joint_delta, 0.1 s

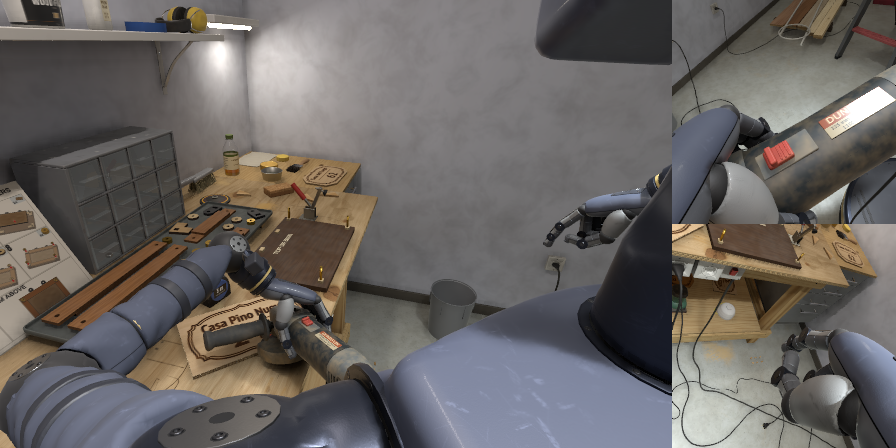R joints 50 117 -36 135 107 -52 11, 360 -360 273, 0 0 -100, 95 30 0, 0, tips 33 78 94, 29 110 121, 5 40 64, -10 38 59, -22 37 54. L joints 58 38 -62 86 110 -80 -30, 463 99 82, -51 -10 -86, -19 98 0, 48, tips 19 -13 124, 19 -78 125, 3 -74 125, -13 -72 122, -28 -88 109. Torso joints 741. Base. Camera -39 209 586, 86 -26 -45, -27 -96 4

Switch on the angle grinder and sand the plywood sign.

R504504494501502503496500t500500500i500500500r500500500l500500500 L506498500499503494505485t499467492i501519496m501507498r501505499l500500500 B500500500
